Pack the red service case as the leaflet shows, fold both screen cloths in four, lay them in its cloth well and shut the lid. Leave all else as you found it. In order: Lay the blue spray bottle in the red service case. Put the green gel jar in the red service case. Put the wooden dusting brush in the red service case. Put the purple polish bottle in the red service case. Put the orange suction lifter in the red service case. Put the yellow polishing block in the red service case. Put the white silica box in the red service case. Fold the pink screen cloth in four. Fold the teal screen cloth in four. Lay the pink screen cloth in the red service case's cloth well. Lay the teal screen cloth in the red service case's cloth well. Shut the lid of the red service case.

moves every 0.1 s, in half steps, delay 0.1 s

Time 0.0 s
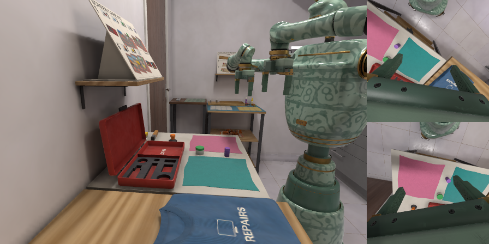C514 R581532531500600500530500405110e584492602 L592523459500600500531500405110e632468399

hold
R502500498
R506502494496504496500
R515504485491508489500e502504504 L502498500
R524506473485514481500e503500508
R534506462480522473500e504506506
R543502453474530464500e505512508
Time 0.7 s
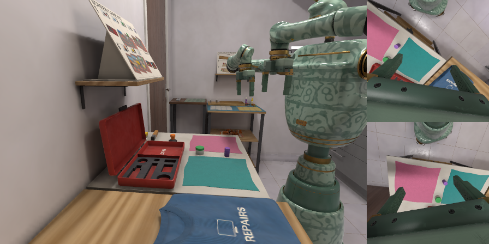C514 R584533528508599493524491403110e584493603 L592523459501600500531500405110e632468399

R548492443471540454500e507510510
R548480433469548446500e507510510
R545464427468556438500e509512511
R535450424470562430500e511514515
R517440427475564424500e509512511
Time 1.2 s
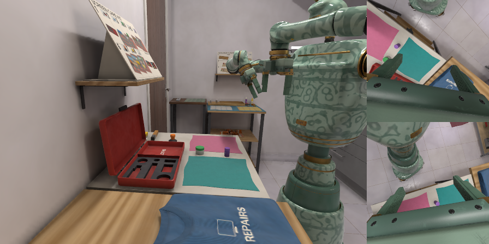C514 R596530511540582458475466409110e586496605 L592523459501600500531500405110e632468399

R498434434479562423500e509512513
R480434443483560427500e509512513
R469444454486552433500e507510508
R464456466489544443500e507506510
R467466478493534457500
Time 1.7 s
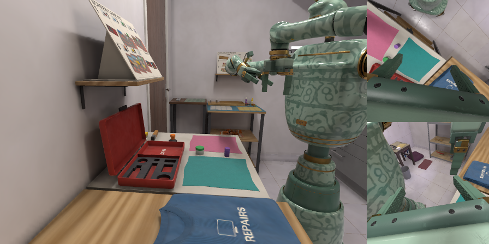C514 R594513494547538421416493447110e588498608 L592523459501600500531500405110e632468399

R477478487494522472500
hold
R498498500498502496500
R500498500
hold
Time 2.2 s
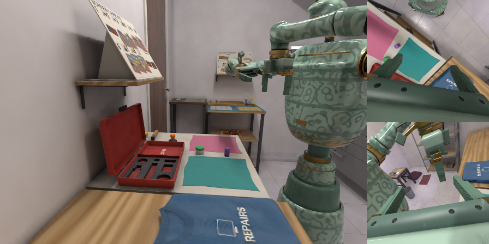C514 R589508491540525412408512462110e588500609 L592523459501600500531500405110e632468399

R502500500500500502500
R502500500
hold
R498496498500502496500
R492490496499508490500
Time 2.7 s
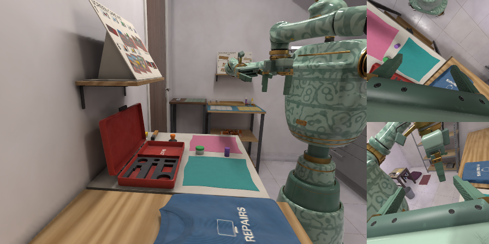C514 R589508491540525412408512462110e588500609 L592523459501600500531500405110e632468399

R485484491497514480500e502494504
R473476488496520468500
R459472485494528460500
R445470487493536447500e504504504
R431470490492540437500e504500504
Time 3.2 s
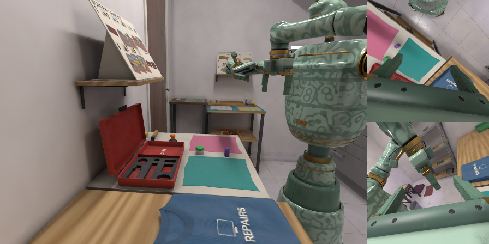C514 R581503488527512404410537479110e589500609 L592523459501600500531500405110e632468399

R416478495490546427500e505498508
R400490502491552419500e505500508
R387506515491556411500
R380526529490560405500
R381550543490564401500
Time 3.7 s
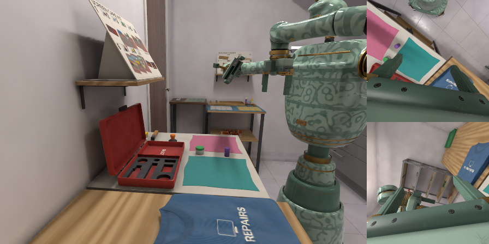C514 R554500489482499402459591506110e590500611 L592523459501600500531500405110e632468399

R388574559492568397500
R403596572492570397500
R423612585494572399500
R450624593496572404500
R478628599500572408500
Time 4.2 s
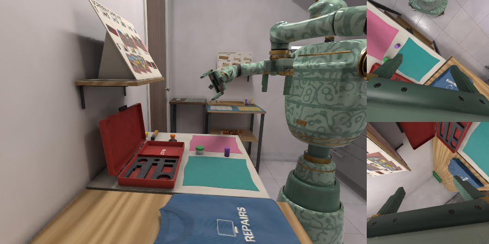C514 R527525508439533428554584493110e592501612 L592523459500600500531500405110e632468399

R504624600503570414500
R528614598507566420500
R544600591510562429500
R555584582514556437500
R560566574515548445500
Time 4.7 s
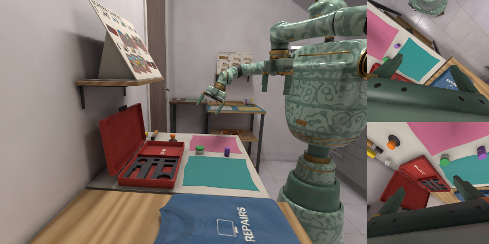C514 R532556533450581468580529448110e593502614 L592523459500600500531500405110e632468399

R558550564517540455500
R553536551514532463500
R546526541512526471500
R534516530511518479500
R521508517507510486500
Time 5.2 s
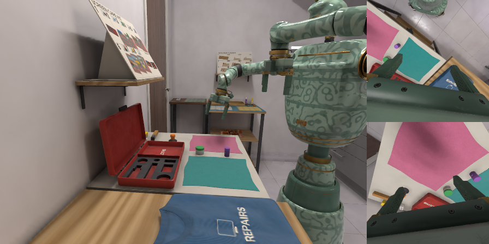C514 R546567548477597491566509426110e594501615 L592523459501600500531500405110e632468399

R510504507502504494500
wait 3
R500498500
hold
hold
R502498500
hold
R500498500
R500498500
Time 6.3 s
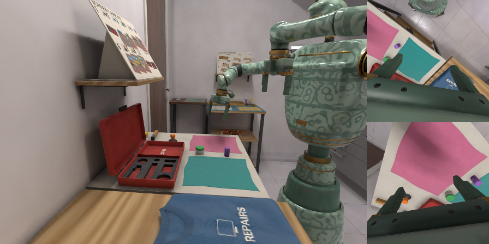C514 R548568550481598494565508424110e594501615 L592523459501600500531500405110e632468399

hold
L502500502502498500500
L504502506506496498500
L507506512510494497500e502506494
L509508521516490493500e502506494
L512506529523484491500e504506492
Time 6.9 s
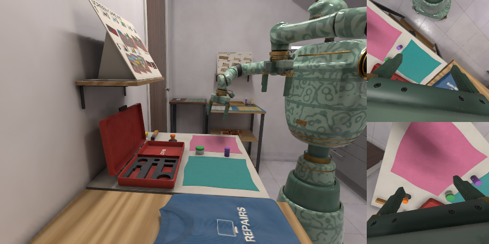C514 R548568550481598494565508424110e594501615 L593524461502600504534504406110e632469398

L516504535527480488500e505514488
L515502541533476484500e507518484
L515498549539470482500e511518481
L513490555542462477500e509520483
L511480557546456471500e513526477
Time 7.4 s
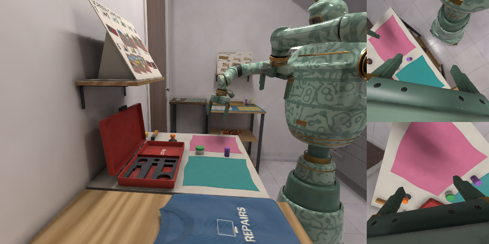C514 R548568550481598494565508424110e594501615 L596525473511592537558524422110e634472395

L504470558550450467500e514528475
Re500508498 L493460556555444459500e516530475
L479448549557438451500e518532475
L464442538559432446500e520534475
L447436521560428438500e524534473
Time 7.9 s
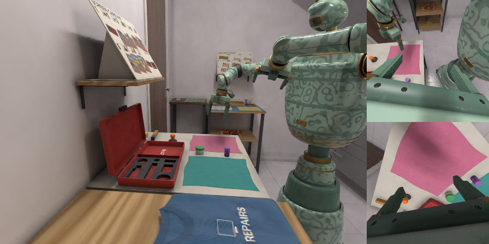C514 R548568550481598494565508424110e594502615 L594514488508558581596519477110e637479389

L430440500560424432500e526534474
L413448477563420424500e525532478
L401464450565420418500e530530476
L395482423565418414500
L394508399566418412500
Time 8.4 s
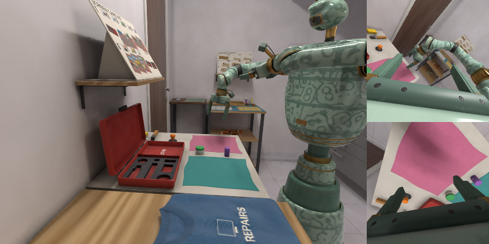C514 R548568550481598494565508424110e594501615 L571501482463513592574444538110e644487383

L403530378568416412500
L418558361568414410500
L441580352566414412500
L469596352563416416500
L497610354561416420500e535524484
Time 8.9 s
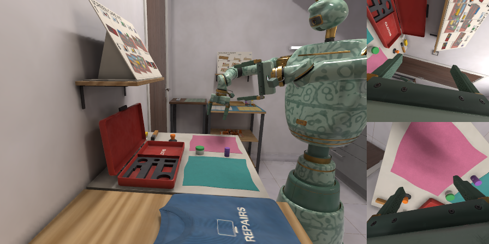C514 R548568550481598494565508424110e594501615 L549516446415522549478403505110e653494377

L525616363557416423500
L550616379550420429500
L568608398544424435500
L583600415538430438500e529510492
L593588430532436442500e529510492
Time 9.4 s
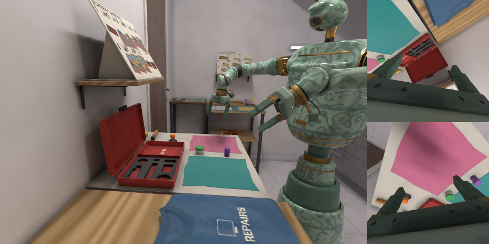C514 R548568550481598494565508424110e594502615 L560546413425566507448449432110e663498373

L596574444525442447500e524508494
L593562456519448451500e518506495
L588548467515454457500e518504495
L580538475512460463500e514502497
L567528482510468471500e514502497
